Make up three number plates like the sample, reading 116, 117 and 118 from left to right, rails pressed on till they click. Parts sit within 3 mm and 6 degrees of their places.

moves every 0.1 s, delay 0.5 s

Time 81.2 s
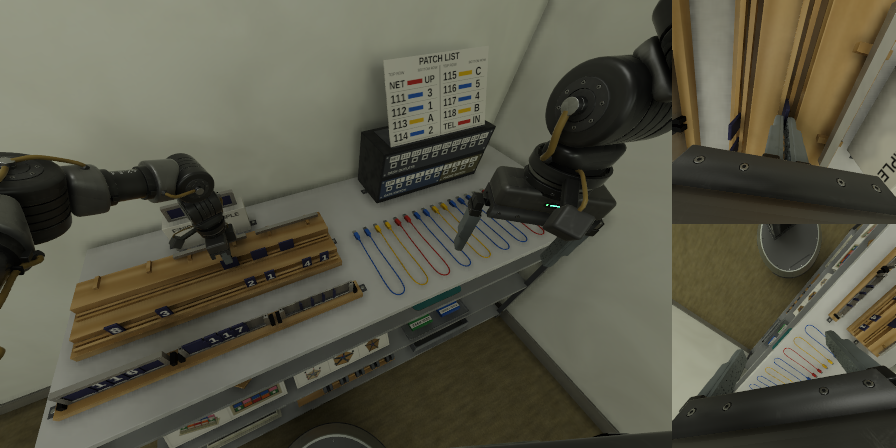C547 R561582302500600500403500524110e619499284 L423660356500600500461500592004e393561311

L506476491e493482498
L512474481e489481496
L519481469
L524493460
L527500457
L527502457
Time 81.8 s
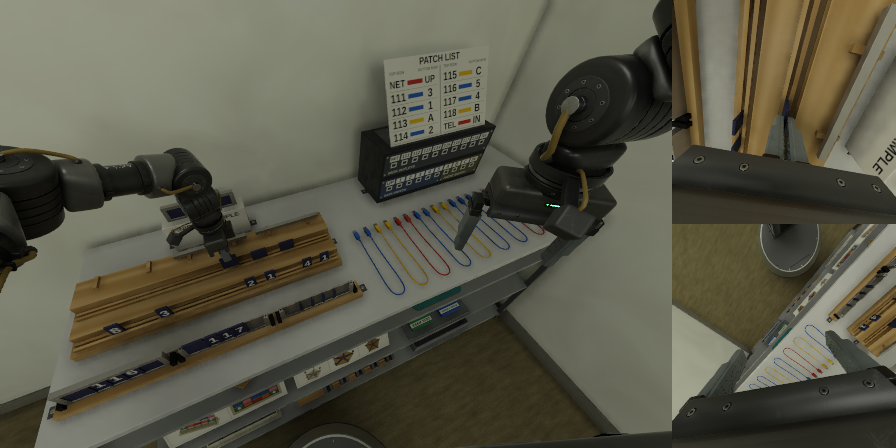C547 R561581302500600500403500524110e620498284 L424654354500600500461500592004e391556310

L527502456e503502503
L527502457
L526502460
L522504465
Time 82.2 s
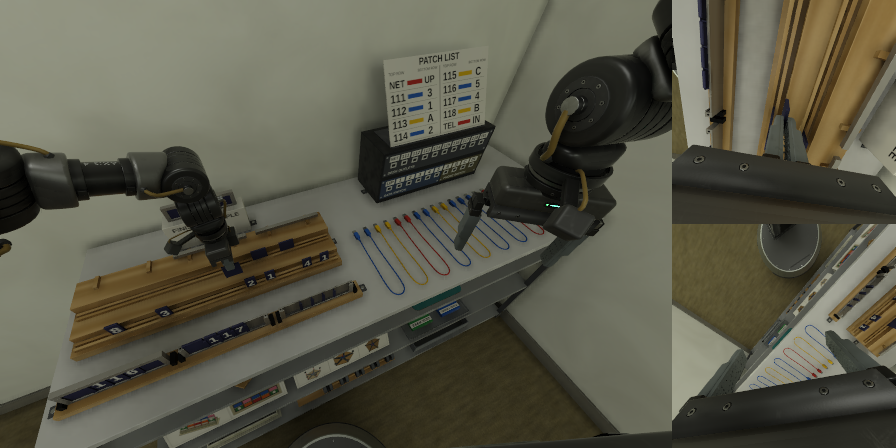C547 R561581302500600500403500524110e619499284 L433649339500600501461499592004e387554309

L514506477
L507507488
L503506495
L501503499
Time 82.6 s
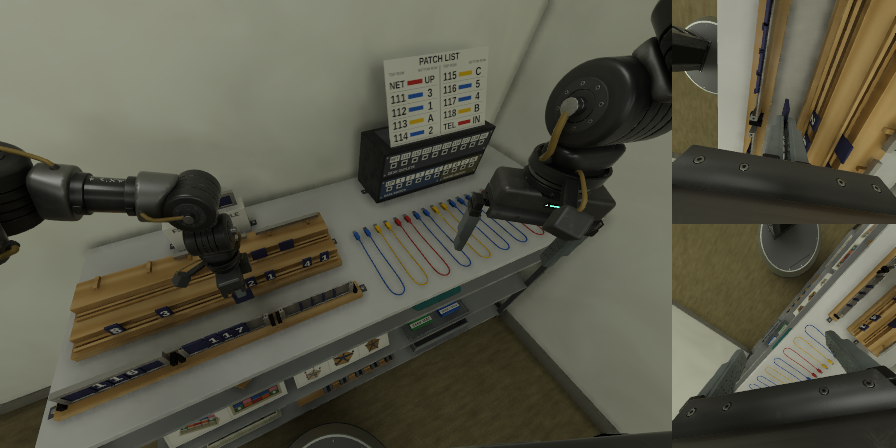C547 R561582302500600500403500524110e619499284 L444650321500600500461500592004e390556310

L500501500
hold
hold
hold
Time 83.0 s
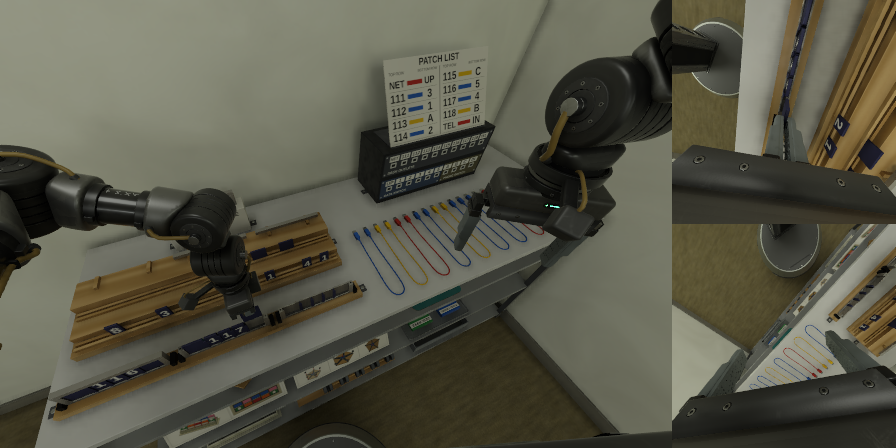C547 R561582302500600500403500524110e619499284 L448653314500600500461500592004e393559312

L500502500
L500505501
L500509500
L500512500
